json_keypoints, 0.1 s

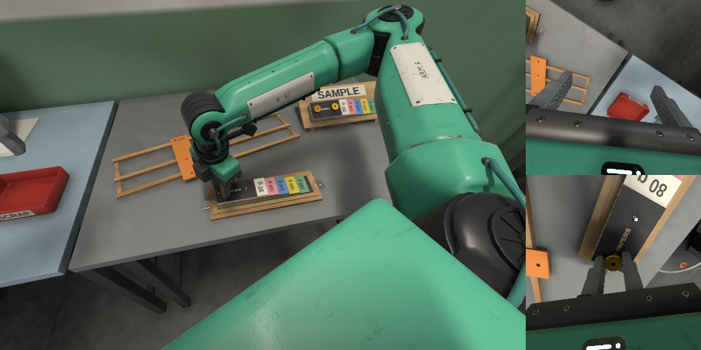R 449 -145 56, 0 1 -100, -97 -24 0, 24. L 462 152 319, 0 0 -100, 0 100 0, 110. Base. Camera 119 -43 512, 53 -36 -77, -56 -83 0
{"right": {"points": [450.0, -146.0, 176.1, 470.6, -140.1, 56.0, 428.2, -150.4, 56.1]}, "left": {"points": [461.9, 152.0, 439.0, 461.7, 217.2, 319.1, 461.7, 87.2, 319.0]}, "base": [0.0, 0.0, 0.000]}

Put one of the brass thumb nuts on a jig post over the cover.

{"right": {"points": [449.6, -146.4, 175.4, 459.1, -144.4, 55.4, 439.2, -146.4, 55.4]}, "left": {"points": [461.7, 152.0, 439.1, 461.6, 217.2, 319.2, 461.7, 87.2, 319.0]}}
